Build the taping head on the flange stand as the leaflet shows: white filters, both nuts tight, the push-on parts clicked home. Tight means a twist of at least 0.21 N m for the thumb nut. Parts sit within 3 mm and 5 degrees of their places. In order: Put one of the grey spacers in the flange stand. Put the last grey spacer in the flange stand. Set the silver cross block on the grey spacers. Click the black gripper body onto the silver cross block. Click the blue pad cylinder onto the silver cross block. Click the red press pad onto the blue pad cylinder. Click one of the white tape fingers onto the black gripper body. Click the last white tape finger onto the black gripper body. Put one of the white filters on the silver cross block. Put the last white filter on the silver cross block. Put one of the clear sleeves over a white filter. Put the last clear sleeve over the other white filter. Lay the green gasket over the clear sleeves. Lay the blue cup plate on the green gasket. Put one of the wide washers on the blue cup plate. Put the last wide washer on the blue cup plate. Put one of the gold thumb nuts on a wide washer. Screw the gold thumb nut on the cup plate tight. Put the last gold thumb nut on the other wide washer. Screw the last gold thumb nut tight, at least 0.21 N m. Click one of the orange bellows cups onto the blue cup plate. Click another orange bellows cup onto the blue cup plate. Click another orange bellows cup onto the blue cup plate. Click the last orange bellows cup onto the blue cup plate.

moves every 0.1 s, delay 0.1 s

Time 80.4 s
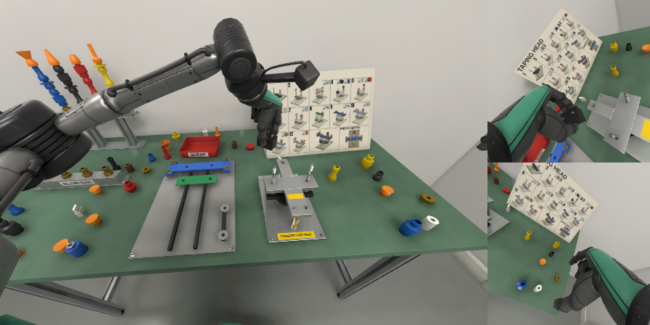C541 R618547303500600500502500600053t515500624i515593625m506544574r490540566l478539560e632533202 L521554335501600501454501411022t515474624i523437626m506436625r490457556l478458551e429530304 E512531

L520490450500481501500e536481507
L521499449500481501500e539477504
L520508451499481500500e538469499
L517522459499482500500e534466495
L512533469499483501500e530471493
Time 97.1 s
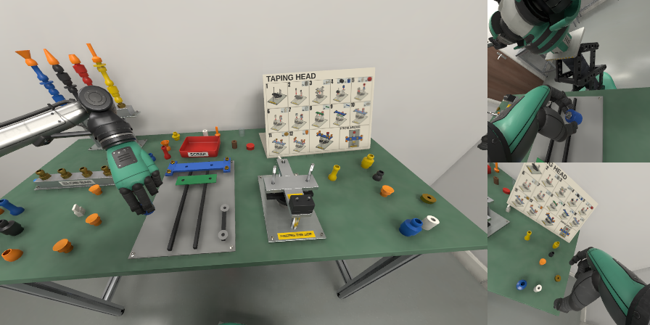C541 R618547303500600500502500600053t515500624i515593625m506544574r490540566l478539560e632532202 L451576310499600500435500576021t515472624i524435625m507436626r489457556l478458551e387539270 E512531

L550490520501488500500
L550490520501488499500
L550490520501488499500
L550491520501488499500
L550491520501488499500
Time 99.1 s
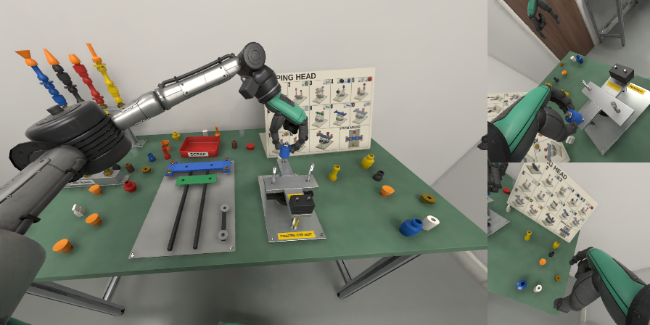C541 R618547303500600500502500600053t515500624i515593625m506544574r490540566l478539560e632532202 L533565342500600500402500521021t515472624i524435625m507436626r489457556l478458551e440535307 E512531

L500502500
L499504500
L499505499
L499505499
L500505500
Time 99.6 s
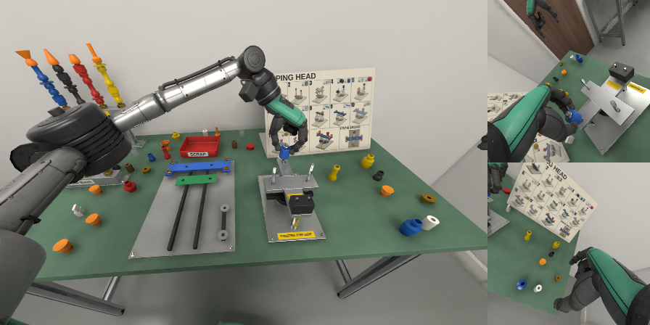C541 R618547303500600500502500600053t515500624i515593625m506544574r490540566l478539560e632532202 L532567342500600500402500521021t515472624i524435625m506436625r490457556l478458551e439536307 E512531

L500505500
L500504500
L500504500
L500505500
L500505499
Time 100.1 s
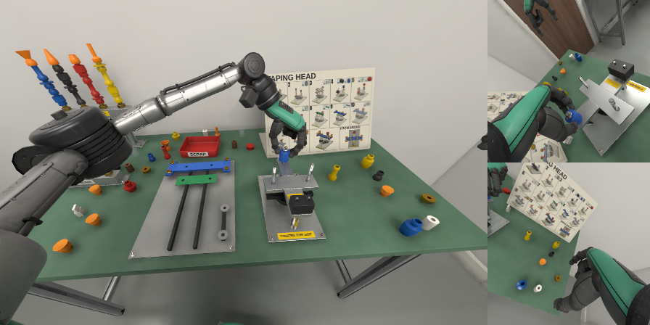C541 R618547303500600500502500600053t515500624i515593625m506544574r490540566l478539560e632532202 L533569342500600500402500521021t515472624i524435625m506436625r490457556l478458551e439537307 E512531

L499505499
L499505500
L500505500
L500505500
L500499500
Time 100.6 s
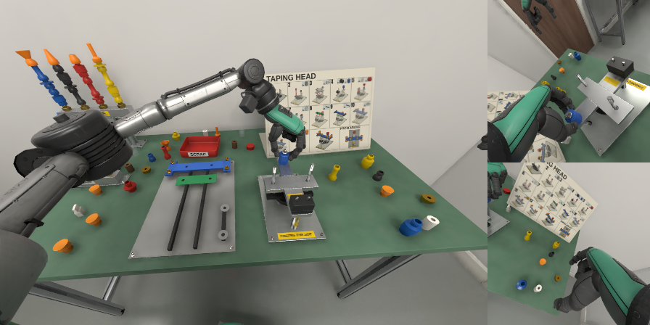C541 R618547303500600500502500600053t515500624i515593625m506544574r490540566l478539560e632532202 L532571342500600500402500521021t515472624i524436625m506437625r490457556l478458551e439538307 E512531

Lm500505499
hold
hold
hold
hold
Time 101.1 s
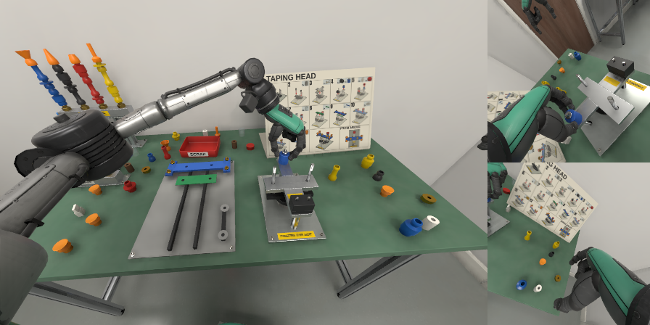C541 R618547303500600500502500600053t515500624i515593625m506544574r490540566l478539560e632532202 L532571342500600500402500521021t515472624i524435625m506436625r490457556l478458551e439538307 E512531

Lt501486497i499506499m500508497
Lt503474491i498512497m500513494r500501501l501501501
L500501500t504463484i497518494m499519491
L500503500t504463483i497518493m499519490
L500503500t504462482i497519493m499520490r500499499
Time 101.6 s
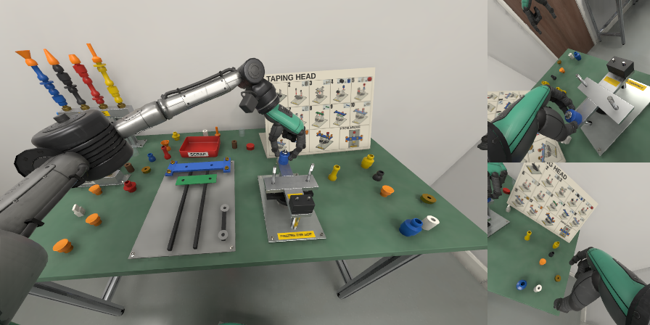C541 R618547303500600500502500600053t515500624i515593625m506544574r490540566l478539560e632532202 L532571342500600500402500521018t515470624i524436625m504437625r490458557l478459552e439538307 E512531

L500504500l500499499
Lt504463483
hold
hold
L501505500
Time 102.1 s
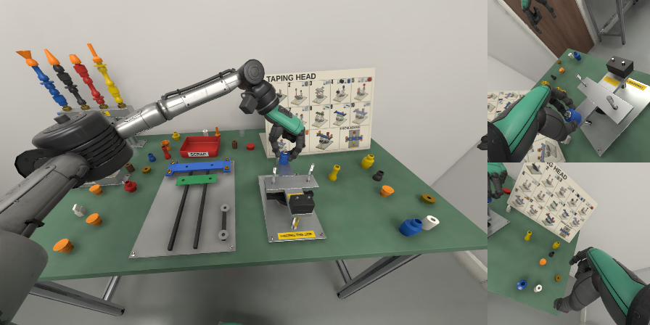C541 R618547303500600500502500600053t515500624i515593625m506544574r490540566l478539560e632532202 L532571342500600500402500521016t515470623i525437625m501439624r490457556l478458551e439538307 E512531

hold
L500507500
L500509500
L501510500t503464483i495519492
L501511500
hold
L501510501499500501500t505463482i497518493m504517492
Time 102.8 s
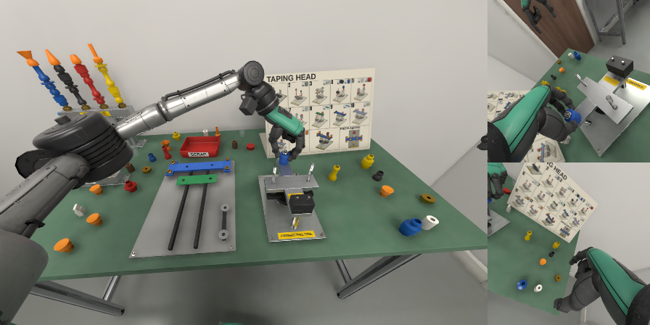C541 R618547303500600500502500600053t515500624i515593625m506544574r490540566l478539560e632533203 L533572342501600501402501521017t514470623i524437625m501439624r490457556l478458551e439539308 E512531

hold
hold
L501506499
L501502499
L501499499
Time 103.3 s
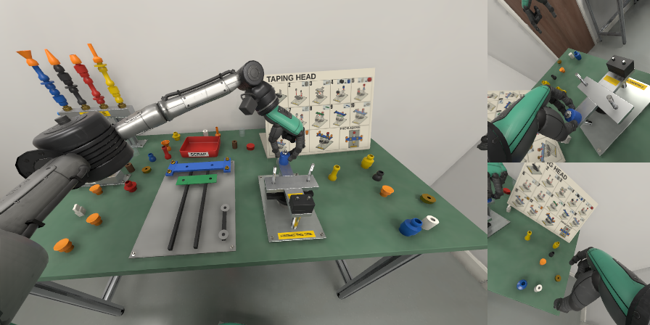C541 R618547303500600500502500600053t515500624i515593625m506544574r490540566l478539560e632532202 L532572342500600501402500520017t516469623i525436625m502439625r490457556l478458551e439539307 E512531

L501497499
L501497499
hold
hold
L500497499
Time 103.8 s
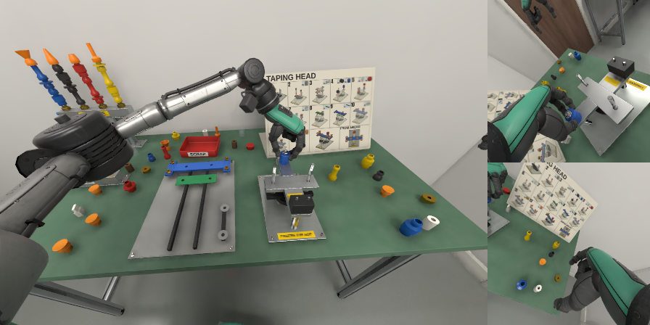C541 R618547303500600500502500600053t515500624i515593625m506544574r490540566l478539560e632532202 L532571342500600500402500521017t516469623i525436625m502438625r490457556l478458551e439538307 E512531

hold
L500497499
hold
Lt504465484i496520493m503519490
hold
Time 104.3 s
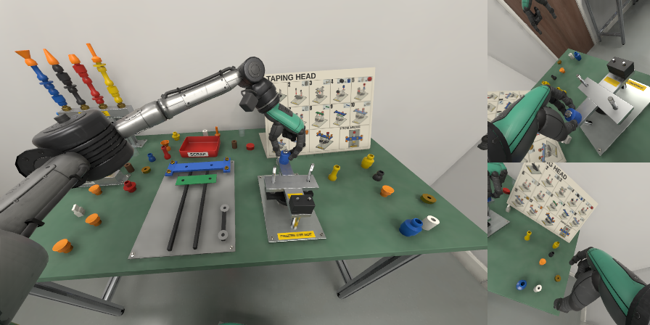C541 R618547303500600500502500600053t515500624i515593625m506544574r490540566l478539560e632532202 L532570342500600500402500521017t516469623i526435625m504438625r490457556l478458551e439538307 E512531

Lt502472489i496515495m501515493
L500500498t499490497i497505498m498507497
Lt498500500i499499500m497501500
Lt499501500i500499500m499499500
Lt500501500i500498500m499498500
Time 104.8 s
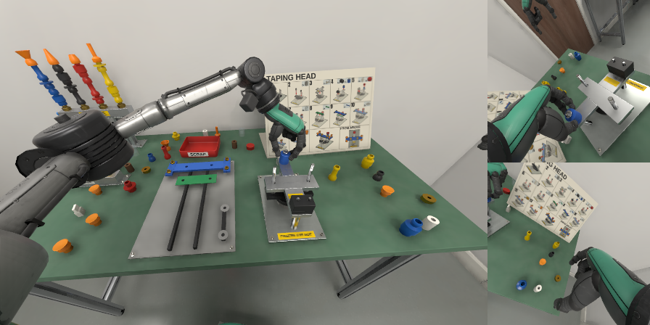C541 R618547303500600500502500600053t515500624i515593625m506544574r490540566l478539560e632532202 L532570342500600500402500521022t516472624i526434625m504436626r490457556l478458551e439538307 E512531

Lt500501499i500498499m499498499
Lt500505500i500494500m499494500r500501501l500501501
Lt499508500i499493500m501492500r500500503l500500503
Li498495500m502493500r500502506l500501504
Lt499504500m503496500r500501503l501502506
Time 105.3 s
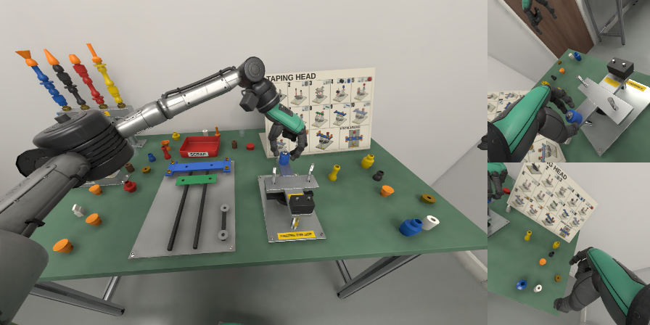C541 R618547303500600500502500600053t515500624i515593625m506544574r490540566l478539560e632532202 L532570342500600500402500521034t516478624i525427625m503429626r490457558l478458553e439538307 E512531

Li499500500r500503504
Lr500501505l500501502
Lm501500500l500500502
L500498500r500500502
L500488500r500500501
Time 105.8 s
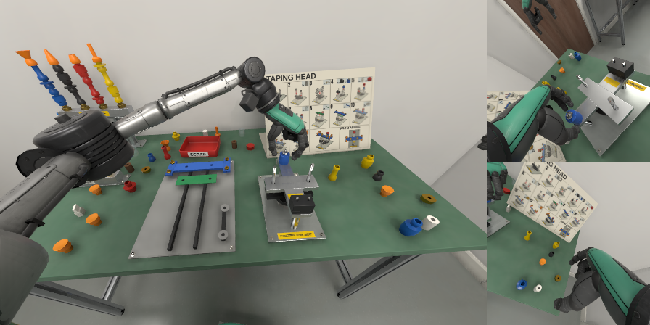C541 R618547303500600500502500600053t515500624i515593625m506544574r490540566l478539560e632532202 L532570342500600500402500521038t515480624i524427625m506427625r490460565l478460558e439538307 E512531

L498477500500499500500t500503501i500496501m500496500
L488469498500495500500t500508501i500491501m500491500l501501501
L475468497500492500500i500492500e476484495
L460476496500488500500e459488489
L450489495500486500500e450496484
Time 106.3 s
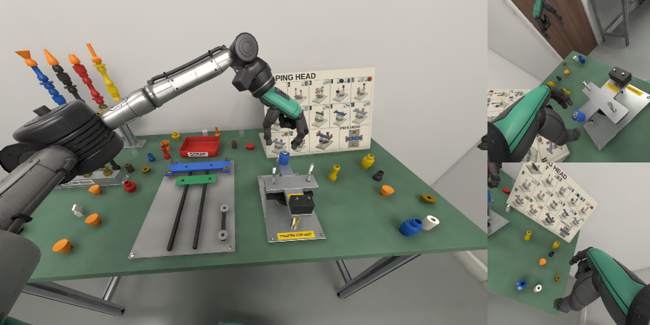C541 R618547303500600500502500600053t515500624i515593625m506544574r490540566l478539560e632532202 L523557341500600500400500510054t515488625i524419626m506418626r490460566l479461560e430532305 E512531

L446499497500486500500e449502480
L445504500500486501500e453504477
L447508504499486501500e456505474
L449513508499486501500e462505474
L452518515499486501500
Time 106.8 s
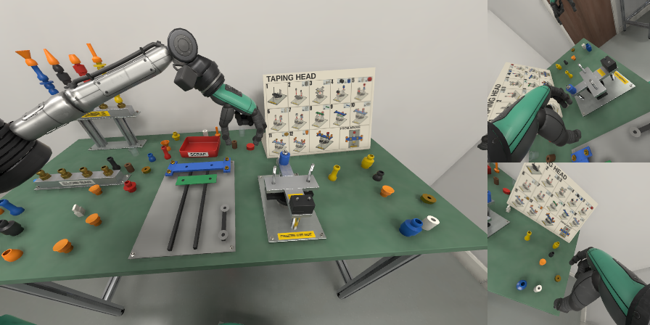C541 R618547303500600500502500600053t515500624i515593625m506544574r490540566l478539560e632533202 L498558341500600500401500486055t515488625i524418625m506418626r490460566l479461560e406534293 E512531

L458522523500486500500
L471526532500486500500
L486529539500486501500
L501529543500486501500
L513527544500486500500e524506519
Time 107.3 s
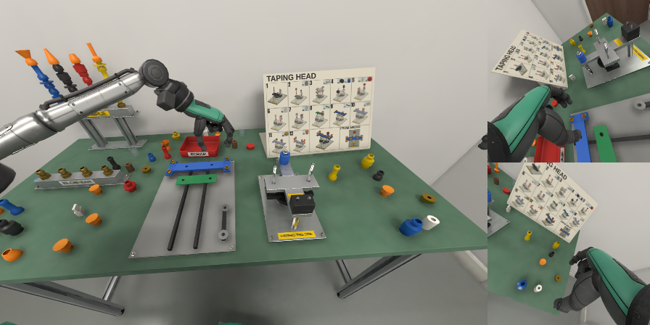C541 R618547303500600500502500600053t515500624i515593625m506544574r490540566l478539560e632532202 L482573359500600499409499459055t515488625i524418625m506418626r490460566l479461560e404538291 E512531

L522525544501486500500e531503523
L528522542501486501500
L532520540501486501500
L536519539502485500500
L537519536502486500500
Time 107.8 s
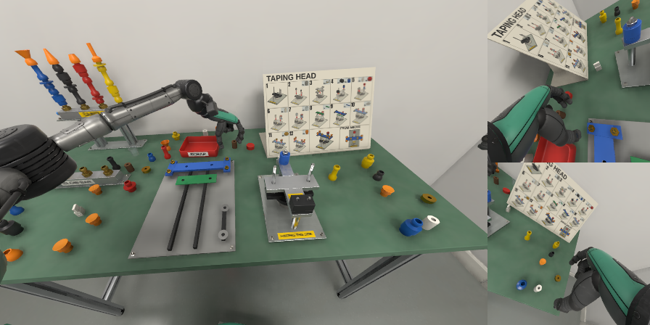C541 R618547303500600500502500600053t515500624i515593625m506544574r490540566l478539560e632532202 L494584379500600498421499439055t515488625i524418625m506418626r490460566l479461560e423541303 E512531

L535517533501487500500
L529513525501489500500
L521511516502492500500
L511506508
hold
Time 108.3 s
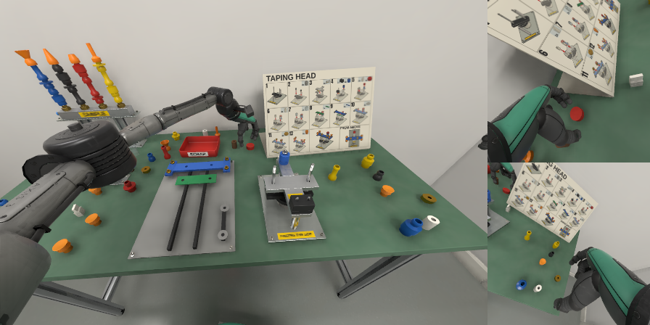C541 R618547303500600500502500600053t515500624i515593625m506544574r490540566l478539560e632532202 L508591392500600499434499425055t515488625i524418625m506418626r490460566l479461560e441543307 E512531

hold
hold
L501500500
hold
L501503500
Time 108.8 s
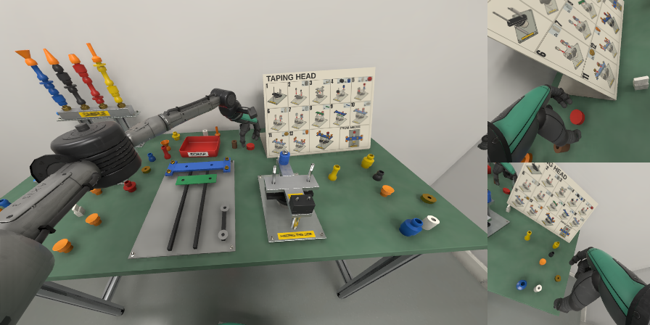C541 R618547303500600500502500600053t515500624i515593625m506544574r490540566l478539560e632532202 L508592392500600500434500425055t515488625i524418625m506418626r490460566l479461560e442543307 E512531

L502509502
L502513502
L502514501
L501510500e503501500
L500505500e502498501
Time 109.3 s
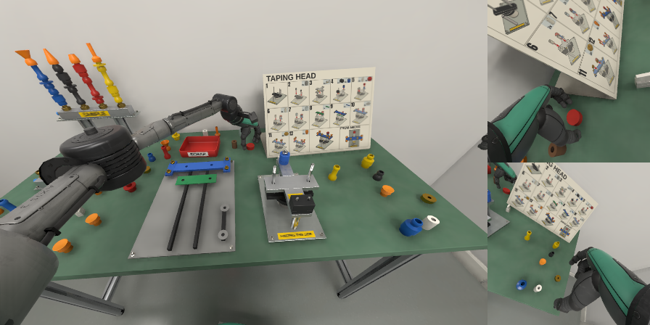C541 R618547303500600500502500600053t515500624i515593625m506544574r490540566l478539560e632532202 L509598393500600500433500425055t515488625i524418625m506418625r490460566l479461560e444545307 E512531

hold
hold
hold
L499501500t500492500i500506500m500506500
L498501499t500487500i500511500m500511500
Lt500486500i500512500m500512500
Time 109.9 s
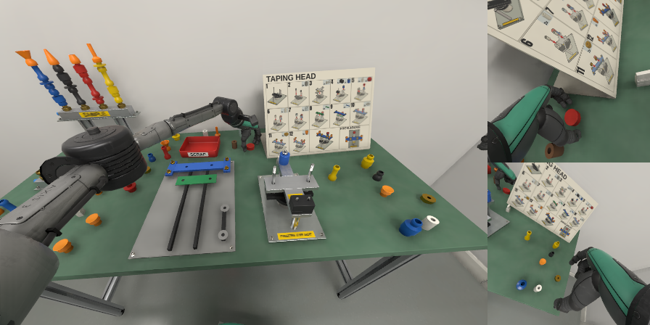C541 R618547303500600500502500600053t515500624i515593625m506544574r490540566l478539560e632532202 L509598393500600500434500425049t515485625i524421625m506420625r490460566l479461560e443545307 E512531

Lt500495499i500507500m500511500
Lt500496499i500506500m500505500
Li500502500m500500499
Lt500493499i499503499m500500499r500500498l500499499
Lt501489498i499504499m500503499r500500497l501500497
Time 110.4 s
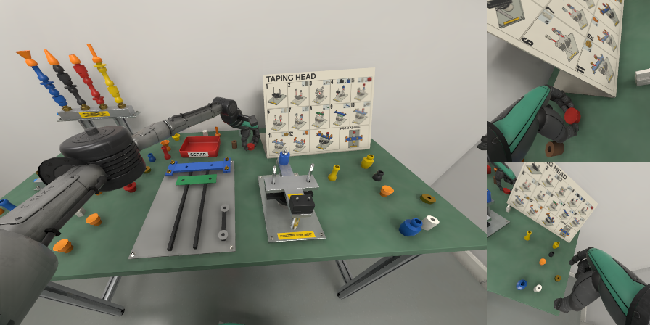C541 R618547303500600500502500600053t515500624i515593625m506544574r490540566l478539560e632532202 L509598393500600500434500425030t515475624i524430626m506431625r490460566l479461560e443545307 E512531

Lt501489498i499505499m500504499
L500501500t501489498i499507499m500505499r500500497l501500497
Lr500500497l501500497
hold
L500499499r500500497l500500498
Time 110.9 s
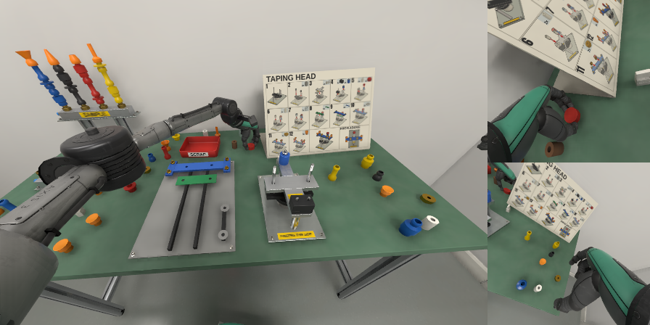C541 R618547303500600500502500600053t515500624i515593625m506544574r490540566l478539560e632532202 L509598393500600500434500425027t515473624i524431626m506432625r490460561l479461555e443545307 E512531

L498491497
L494480494500499500500r500499497l500500498
L486473482500497500500
L479472469500496500500
L477472460500495500500r500499498l500499499
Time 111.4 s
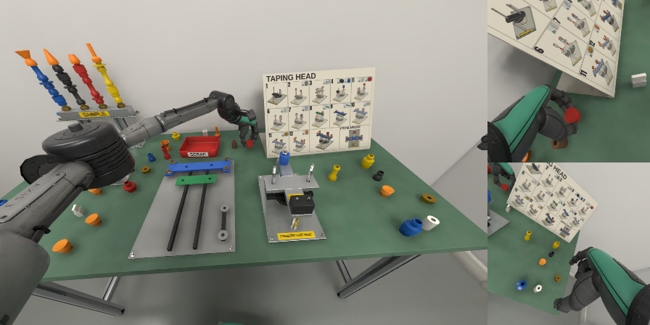C541 R618547303500600500502500600053t515500624i515593625m506544574r490540566l478539560e632532202 L504589386500600500436500423027t515473624i524431626m506432625r490460558l479461553e430541305 E512531

L480472457499495500500
L486472455499495501500e463484483
L492472454499495501500r499498499l500499499e471484485
L501471454499495500500e480485488
L511471456499496500500
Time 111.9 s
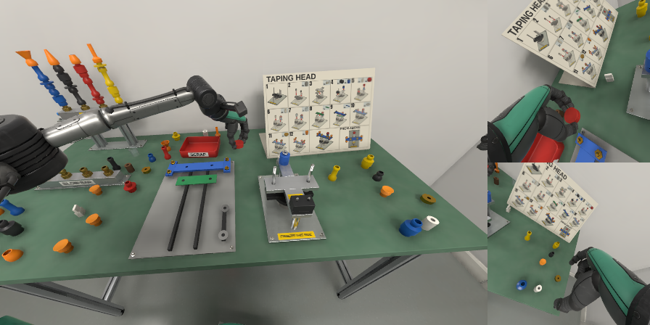C541 R618547303500600500502500600053t515500624i515593625m506544574r490540566l478539560e632532202 L498575362500600501444500417027t515473624i524431626m506432625r490458556l478459551e412534297 E512531

L522471460499496500500
L531474464499495501500
L539476471499495501500
L545479477499496500500e534482515
L547484483500496500500
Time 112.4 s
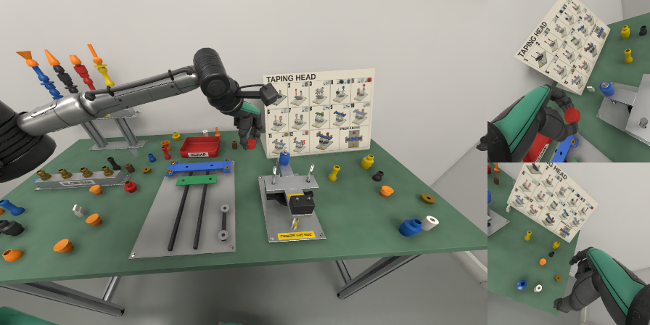C541 R618547303500600500502500600053t515500624i515593625m506544574r490540566l478539560e632532202 L515562345500600500451500413027t515473624i524431626m506432625r490457556l478459551e421526301 E512531

L546488488500496500500
L538494493500497500500
L526499497500498500500
L513501499
hold
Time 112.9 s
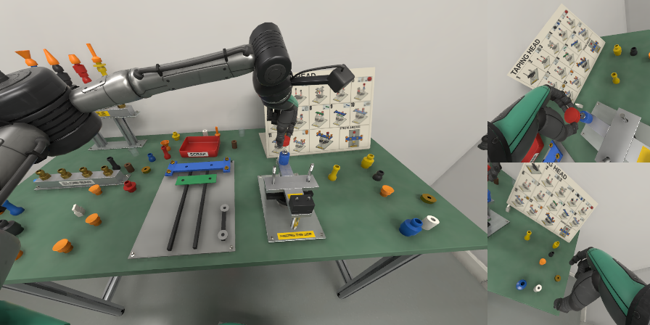C541 R618547303500600500502500600053t515500624i515593625m506544574r490540566l478539560e632532202 L532559342499600500455499411027t515473624i524431626m506432625r490457556l478459551e436523305 E512531

hold
hold
hold
L500502499500499500500
L500504499
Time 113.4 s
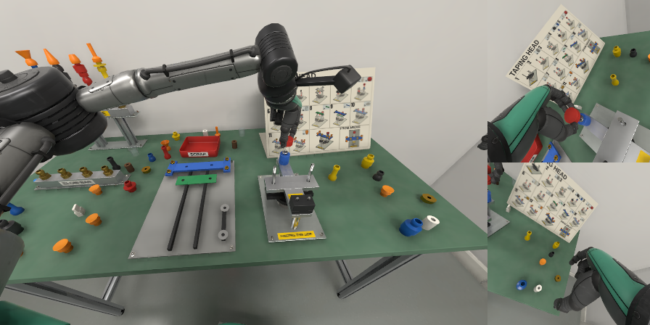C541 R618547303500600500502500600053t515500624i515593625m506544574r490540566l478539560e632532202 L532559342500600500455500411027t515473624i524431626m506432625r490457556l478459551e436523306 E512531

L500505499
L500505499
L500505499
L500506499
L500506499
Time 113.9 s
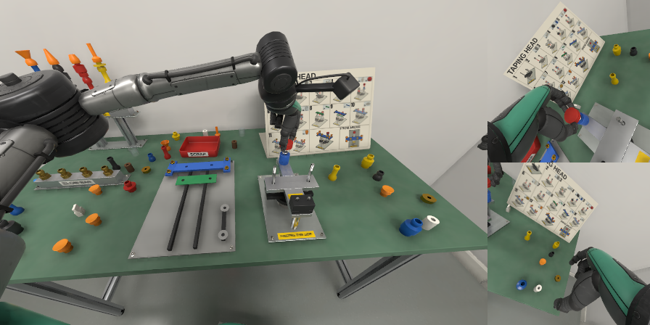C541 R618547303500600500502500600053t515500624i515593625m506544574r490540566l478539560e632532202 L532561341500600500456499410027t515473624i524431626m506432625r490457556l478459551e436524306 E512531

L500506499
L500505500
L500505500
L500505500
L500505500
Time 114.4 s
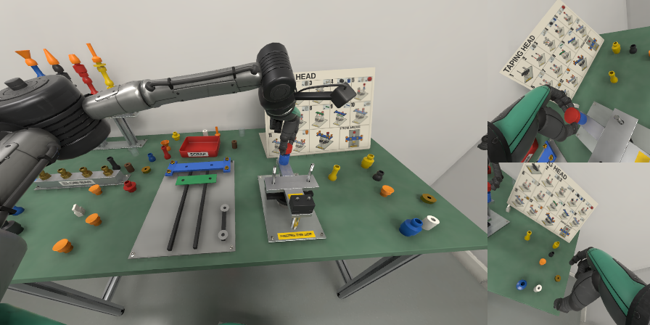C541 R618547303500600500502500600053t515500624i515593625m506544574r490540566l478539560e632532202 L532565341500600500456499410027t515473624i524431626m506432625r490457556l478459551e436525306 E512531

L500506499
L500505499
L500500500
L500499500
hold
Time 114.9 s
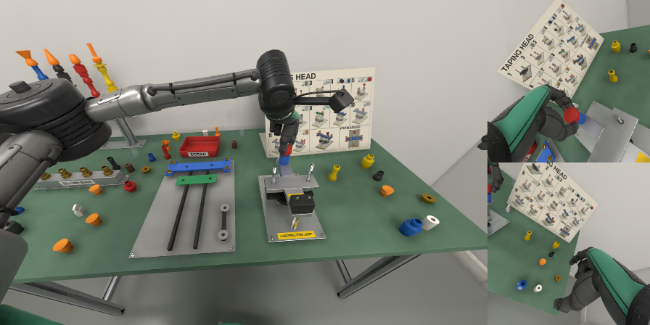C541 R618547303500600500502500600053t515500624i515593625m506544574r490540566l478539560e632532202 L532566341500600500456499410027t515473624i524431626m506432625r490457556l478459551e436526306 E512531

hold
Lt502490497m499505498l500499500
hold
hold
Lt502479494i499512497m500510497r500500501l501500501
